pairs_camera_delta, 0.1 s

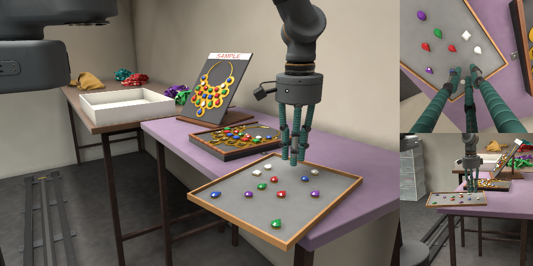R 227 57 716, 3 95 31, -71 -20 68, 28. Camera 325, -3 -95 -30

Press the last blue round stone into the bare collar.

position x=+12 y=+16 z=-26 rotation rx=-0.2 ry=+0.1 rz=-0.1
